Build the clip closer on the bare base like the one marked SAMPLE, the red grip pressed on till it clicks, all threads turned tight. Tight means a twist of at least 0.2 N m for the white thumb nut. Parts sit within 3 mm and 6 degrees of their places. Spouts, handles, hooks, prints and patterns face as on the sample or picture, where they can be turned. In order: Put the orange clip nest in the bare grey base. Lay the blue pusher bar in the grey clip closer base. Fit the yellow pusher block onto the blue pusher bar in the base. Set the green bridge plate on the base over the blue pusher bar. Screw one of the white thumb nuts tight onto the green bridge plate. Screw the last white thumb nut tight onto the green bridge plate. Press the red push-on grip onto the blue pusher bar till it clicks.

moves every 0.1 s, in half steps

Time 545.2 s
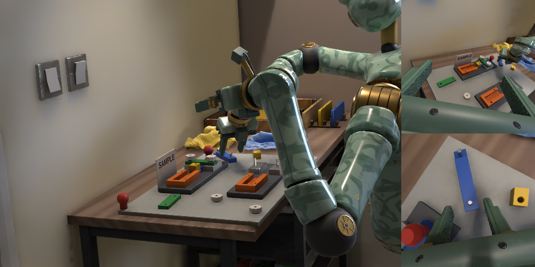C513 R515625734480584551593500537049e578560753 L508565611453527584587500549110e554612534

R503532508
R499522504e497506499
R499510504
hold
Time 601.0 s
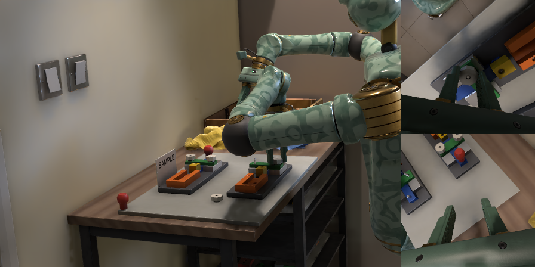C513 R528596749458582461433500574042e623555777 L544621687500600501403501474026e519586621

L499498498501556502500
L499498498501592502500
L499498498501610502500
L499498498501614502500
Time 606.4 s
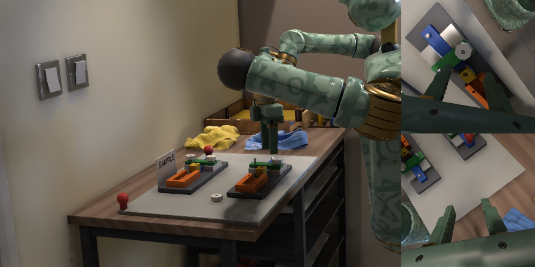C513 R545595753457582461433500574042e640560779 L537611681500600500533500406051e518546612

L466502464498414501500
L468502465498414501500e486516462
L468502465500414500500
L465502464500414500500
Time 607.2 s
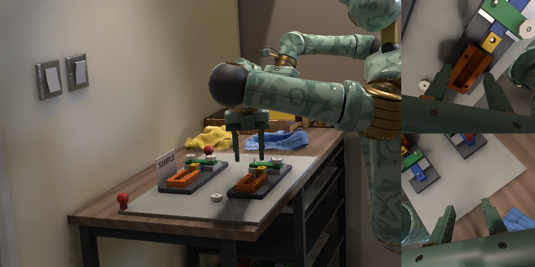C513 R545596753458582461433500574042e640560779 L523612666500600500600500504051e514552594

L466502465500414500500
L466502465498414501500
L468502465498414501500
L466502465498414501500
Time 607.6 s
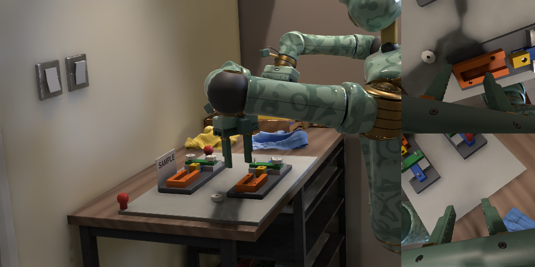C513 R545596753458582461433500574042e640560779 L515613659501600500578500563051e513555586

L467502463498414501500
L465502464498414501500
L466502465500414500500
L469504467500414500500
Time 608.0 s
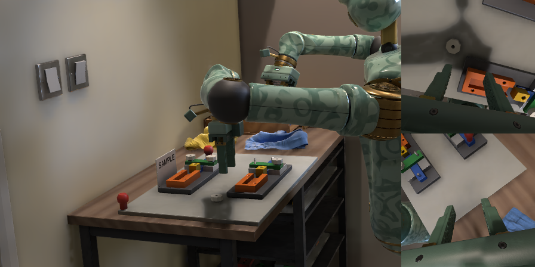C513 R545596753458582461433500574042e640560779 L508614651501600500526500597051e513558579

L469506469498416501500
L477514477498428501500
L486522486498444501500
L495526491500458500500
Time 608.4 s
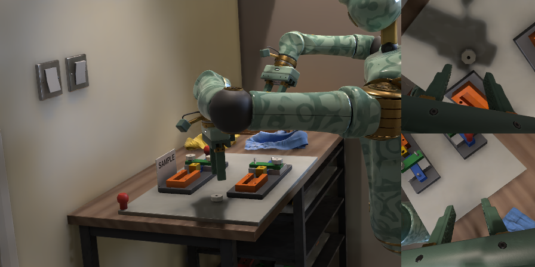C513 R545596753458582461433500574042e640560779 L503617646501600500473500596051e513562574

L499524496501470502500
L502516499500484500500
hold
hold
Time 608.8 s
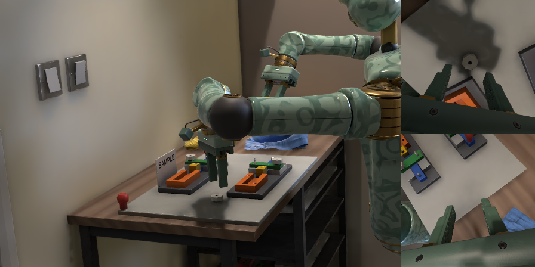C513 R545596753458582461433500574042e640560779 L503621645501600500460500591051e513565574

hold
L499516496501500502500
L494536496499498503500
L494542496
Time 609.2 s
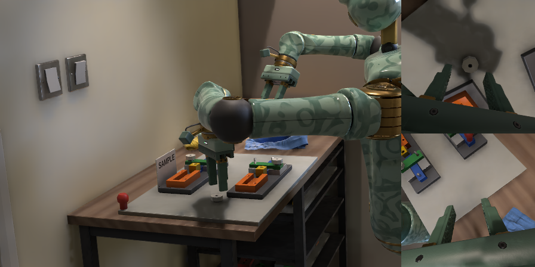C513 R545596753458582461433500574042e640560779 L502624645500600500459500591051e513567573

L497538499500498500500
L500528500
L502520499
L500510500
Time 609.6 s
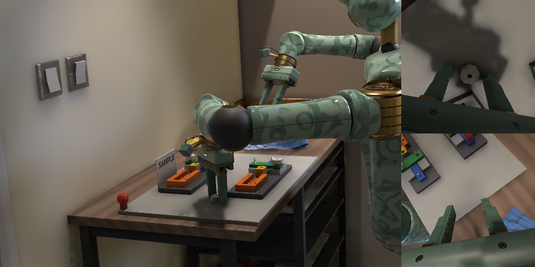C513 R545596753458582461433500574042e640560779 L502631645500600500458500591051e513570574

hold
hold
hold
L502498499500500500468
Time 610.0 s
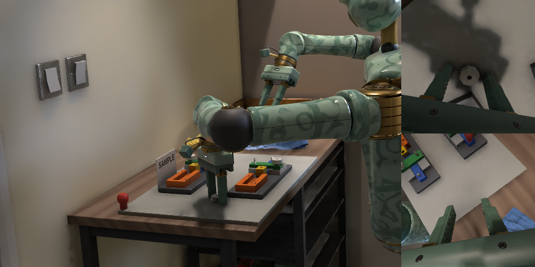C513 R545596753458582461433500574042e640560779 L502631645500600500458500591050e513571574

hold
hold
hold
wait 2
L501484497500498500490
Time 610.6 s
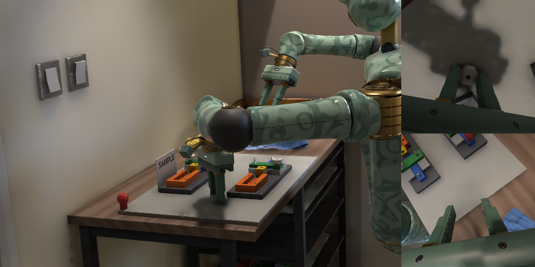C513 R545596753458582461433500574042e640560779 L502631645500600500458500591026e513571574

L504468499500494500500
L510452509500482500500
L518446525499468498500
L532454554499454498500
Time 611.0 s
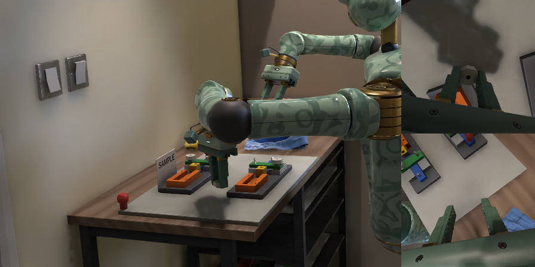C513 R545596753458582461433500574042e640560779 L504621648501600500443500582026e513567575

L544466580500446500500
L551474592500444500500
L553476593500444500500
L553476593500444500500
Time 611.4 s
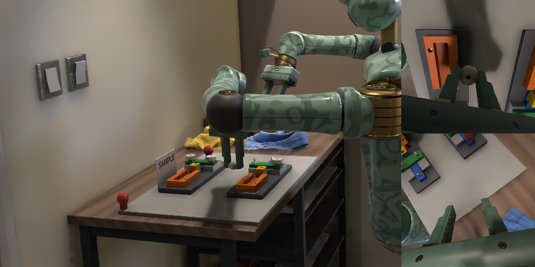C513 R545596753458582461433500574042e640560779 L515616668501600500415501553026e512566593

L553476593500444500500
L551476594500444500500
L550478590501446502500
L543490576503452501500
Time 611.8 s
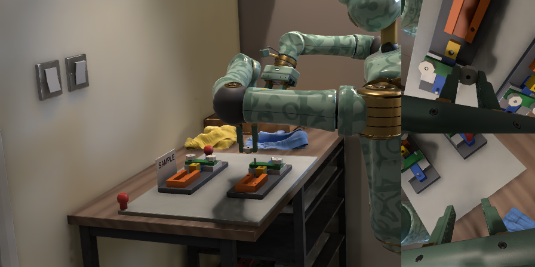C513 R545596753458582461433500574042e640560779 L526611687500600499401500516026e515566614

L531506557503460501500
L517520530502474499500
L507526508502486499500
L502518499
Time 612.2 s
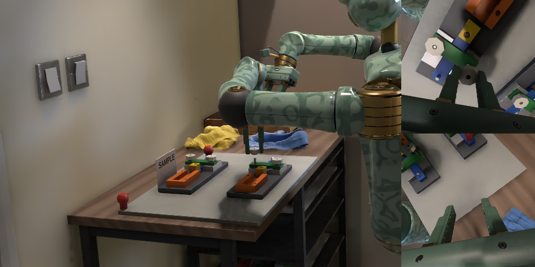C513 R545596753458582461433500574042e640560779 L529616693501600501400501498026e518569622

hold
hold
hold
L499502498
L499506498503500501500
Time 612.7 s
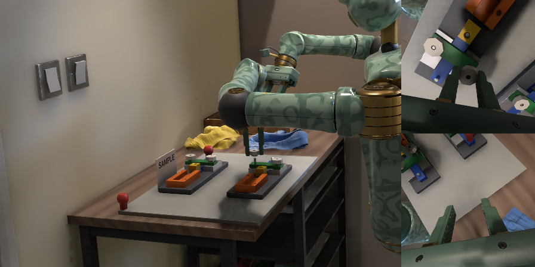C513 R545596753458582461433500574042e640560779 L529616693501600501400501498026e518570622

L501508497
L502508499
L502510499
L500510500
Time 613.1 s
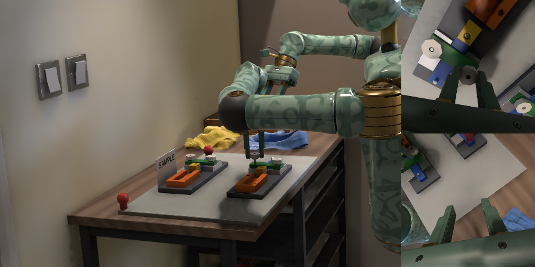C513 R545596753458582461433500574042e640560779 L529618693500600502400500498026e518572621

L500508500
L500508500
L502510499
L501508497
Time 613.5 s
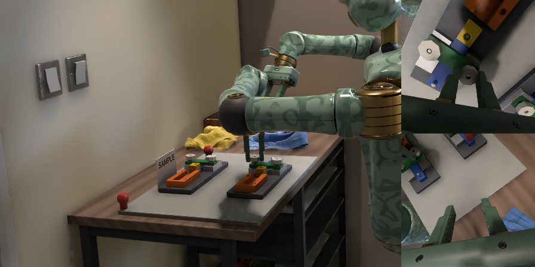C513 R545596753458582461433500574042e640560779 L529621693500600502400500498026e518573621

L501506497
hold
hold
L502504499502544499500
L502504499501588502500
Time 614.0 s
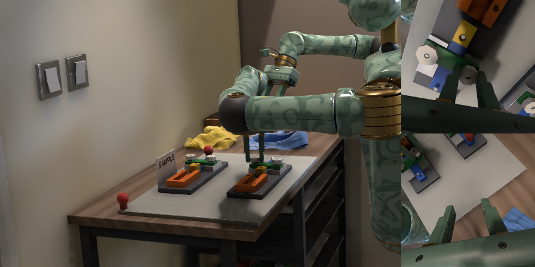C513 R545596753458582461433500574042e640560779 L529621693500600502402500519026e518573621

L501504497501608502500
L499504498503608501500
L499502498503608503500
L499502498503610503500
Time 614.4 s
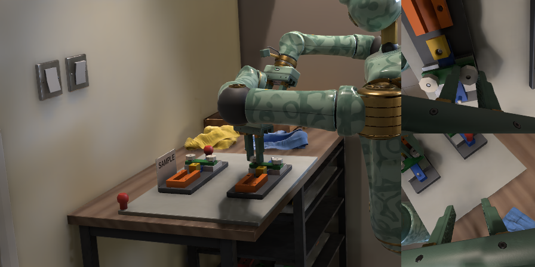C513 R546596753458582461433500574042e640560779 L529621693501600501443500582026e518567621

L499502498501610504500
L498502501504610505500
L498502501504610505500
L498502501504610505500
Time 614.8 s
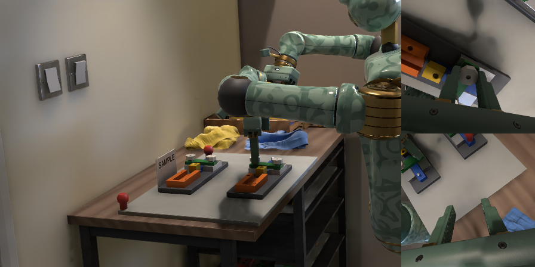C513 R545596753458582461433500574042e640560779 L529621693501600501519499598026e518563621

L498502501505610502500
L498502501505610502500
L499502503505610502500
L499502503505610502500e499496498
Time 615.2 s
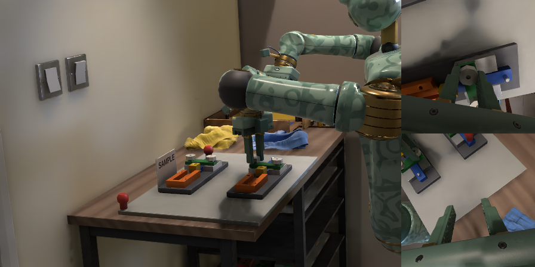C513 R545596753458582461433500574042e640560779 L529621693501600500583499556026e519559621

L499502503505610502500
L499502503505610502500
L501500502504610501500
L501500502504610501500
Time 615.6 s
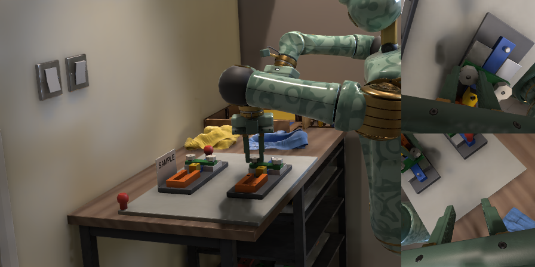C513 R545596753458582461433500574042e640560779 L529621693500600501598500479026e519557621

L501500504503610501500
L501500504503610501500
L503500503504610501500
L503500501505608502500
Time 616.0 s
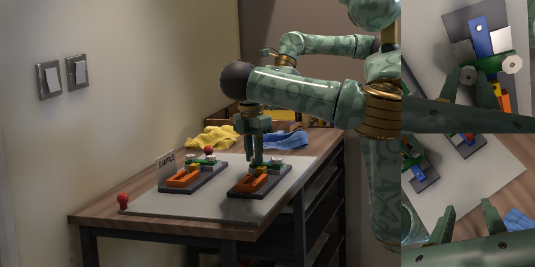C513 R545596753458582461433500574042e640560779 L528621693501600501562500421026e520554621

L503500501505608502500
L503500501503608503500
L504500501503610503500
L504500501503610501500
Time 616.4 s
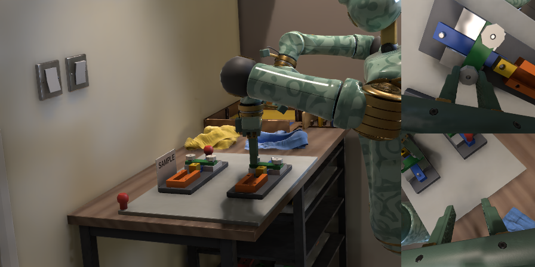C513 R545596753458582461433500574042e640560779 L528621693500600501478501402026e521552622

L504498501503610501500
L504498499504608501500
L504498499504608501500
R501498497 L499498498504600501500e504480494
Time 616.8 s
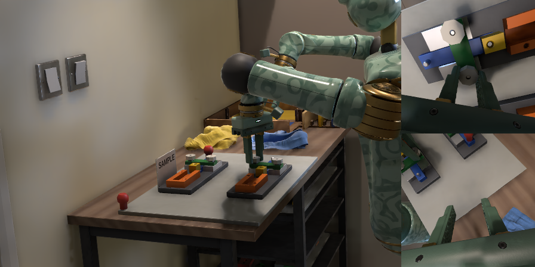C513 R545596753458582461433500574042e640560779 L528621693500600501421501439026e521550622

L499498496504562501500
L497498497503522501500
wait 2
L499498498500500500500
hold
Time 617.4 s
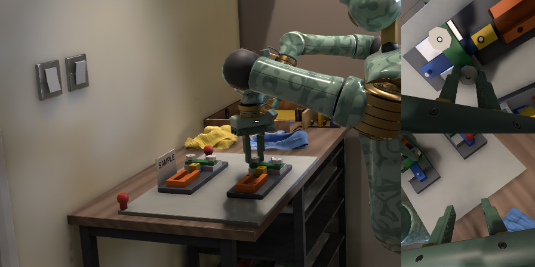C513 R545596753458582461433500574042e640560779 L528621693500600502407501464026e522548622

hold
hold
L499498498500500500500
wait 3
L499498498500498500512
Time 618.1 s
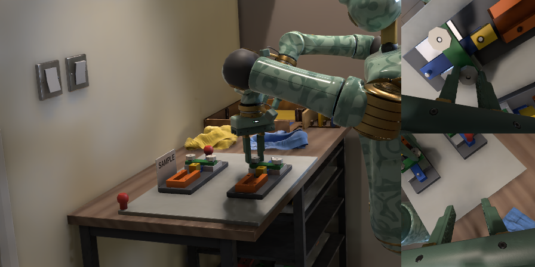C513 R545596753458582461433500574042e640560779 L528621693500600502407501464026e522548622

L501498497500492500500
L501498497500480500500
L502498499499448498500
L502500499499414498500
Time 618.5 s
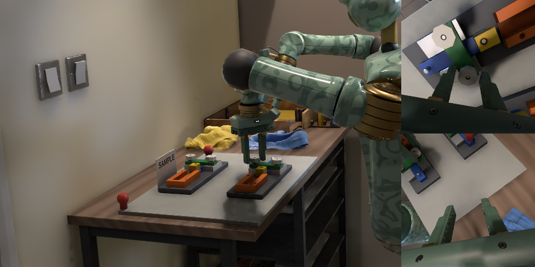C513 R545596753458582461433500574042e640560779 L528620693500600502415501448038e522548622

L502500499499398498500
L502498499499394498500
L502498499499394498500
L499500498499394498500
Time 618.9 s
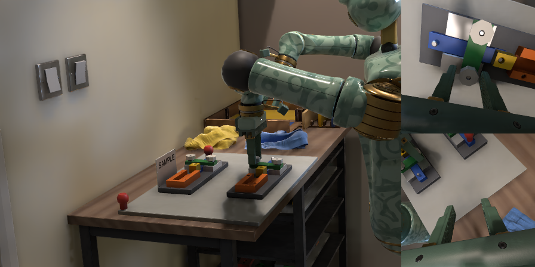C513 R545596753458582461433500574042e640560779 L529621693500600502474502403038e522549622

L499500498499394498500
L500498500499394498500
L502498499499394498500
L502498499497394499500
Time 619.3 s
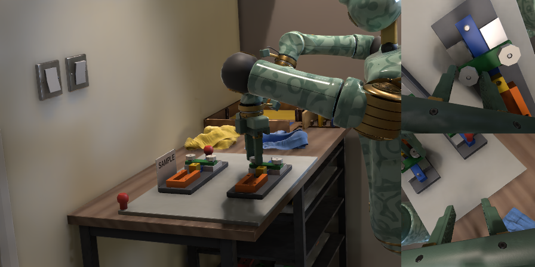C513 R545596753458582461433500574042e640560779 L528621693501600502549502413038e521550622

L502500499497394499500
L500500500499394498500
L500498500500394500500
L502498499500394500500
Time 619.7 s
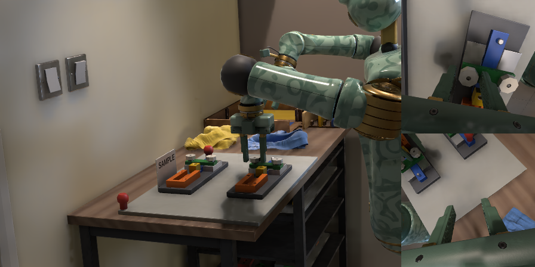C513 R545596753458582461433500574042e640560779 L528621693500600502596500472038e521551622

L502500499499394498500
L499500498499394498500
L500498500499394498500
L502498499499394498500
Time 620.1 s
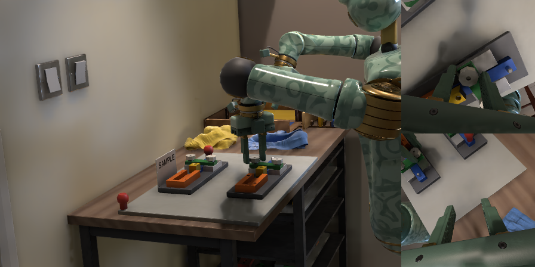C513 R545596753458582461433500574042e640560779 L528621693500600502588499547038e520552621

L502498499499394498500
L502500499499394498500
L502500499499394498500
L500498500497394499500
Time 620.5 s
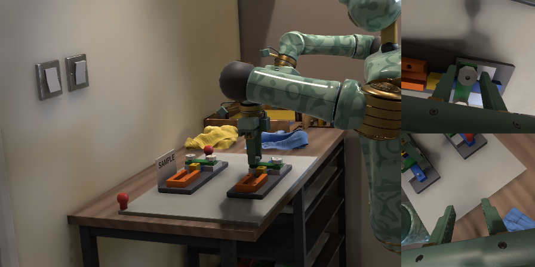C513 R545596753458582461433500574042e640560779 L529621693500600502530498595038e520554621

L500498500497394499500
L502500499499400498500
L502500499499436498500
L499498498500476500500
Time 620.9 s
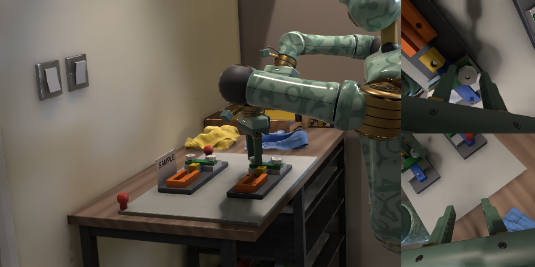C513 R545596753458582461433500574042e640560779 L529621693500600502466498594038e519556621

hold
hold
L502500499500508500480
L502500499500520500500
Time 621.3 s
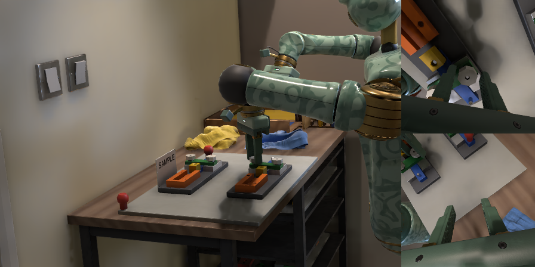C513 R545596753458582461433500574042e640560779 L529621693500600502466498594038e519556621

L502498499500554500500
L500498500501590502500
L500498500503608501500
L500498500503612501500
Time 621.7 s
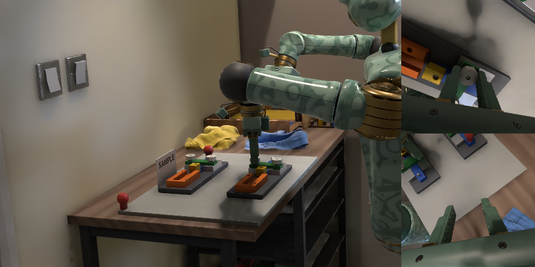C513 R545596753458582461433500574042e640560779 L529621693500600501511499599026e520554621

L500498500503612503500
L500498500503612503500
L500498500503612503500
L500498500503612501500
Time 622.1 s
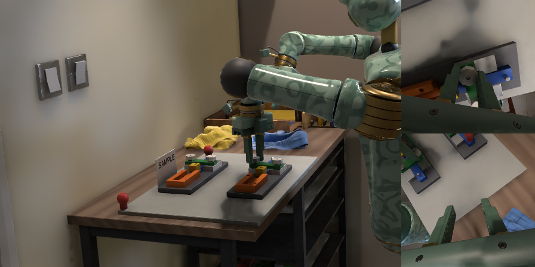C513 R545596753458582461433500574042e640560779 L529621693500600501586499552026e520552622

L500498500503612501500
L501498502503612503500
L501498502503610503500
L500498500503610503500
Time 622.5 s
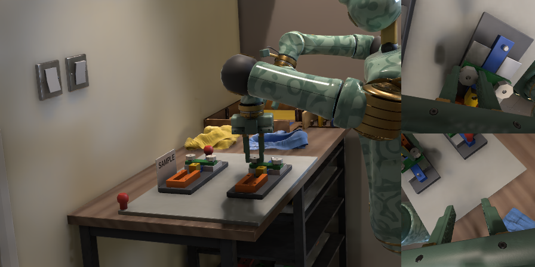C513 R545596753458582461433500574042e640560779 L529621693501600501596500474026e521550622

L500498500503612503500
L500498500503612503500
L500498500503612503500
L500496500505612502500
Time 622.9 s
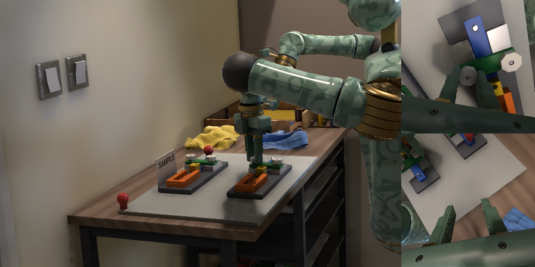C513 R545596753458582461433500574042e640560779 L529621693501600501547500412026e522549622

L500496500504612501500
L502496499504612501500
L502496499505612502500
L502496499505612502500
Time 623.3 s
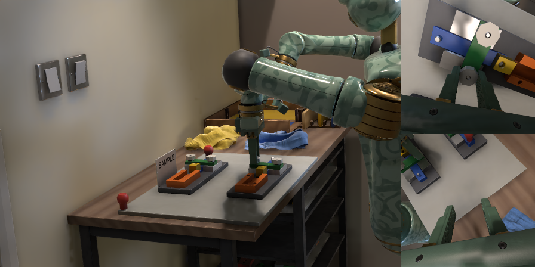C513 R545596753458582461433500574042e640560779 L529621693500600501468501405026e522548622

L502496499504612501500
L502496499503604501500
L502496499503566501500
hold
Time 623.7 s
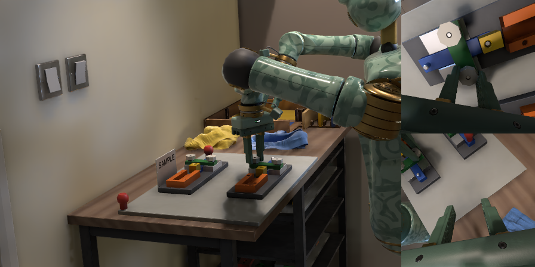C513 R545596753458582461433500574042e640560779 L529621693500600501415501447026e522547623

L502496499502504499500
hold
hold
L502496499502494499512
L502496499502480499500
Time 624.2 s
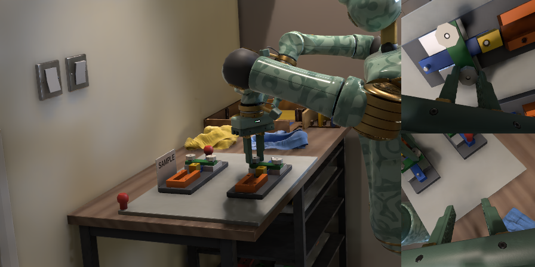C513 R545596753458582461433500574042e640560779 L529621693500600501415501447032e522547622

L500496500500446500500
L500500500499414498500
L500500500499398498500
L501500497499394498500
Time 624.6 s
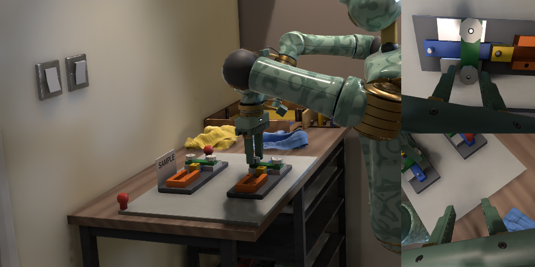C513 R545596753458582461433500574042e640560779 L528620693500600502454502411038e522548622

L501498497499394498500
L502498499499394498500
L500498500499394498500
L500500500499394498500
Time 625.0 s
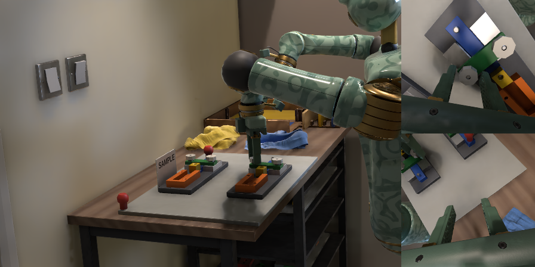C513 R545596753458582461433500574042e640560779 L529620693501600502530502404038e522549622

L500500500499394498500
L502498499499394498500
L502498499497394499500
L501498497497394499500
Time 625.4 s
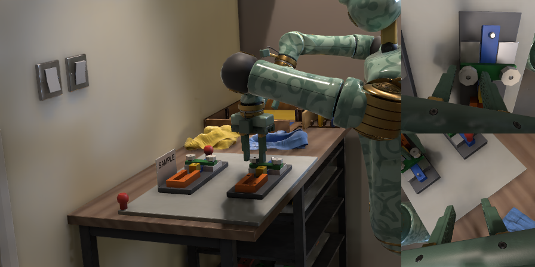C513 R545596753458582461433500574042e640560779 L529620693501600502583501444038e521550622

L500500500500394500500
L500500500500394500500
L502500499499394498500e495514498
L502498499499394498500
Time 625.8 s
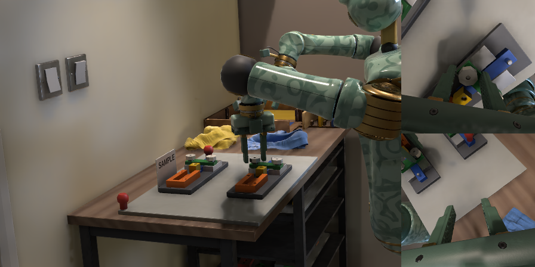C513 R545596753458582461433500574042e640560779 L529620693500600502598500518038e521551621

L500498500499394498500
L500498500499394498500
L501500497499394498500
L502500499497394499500
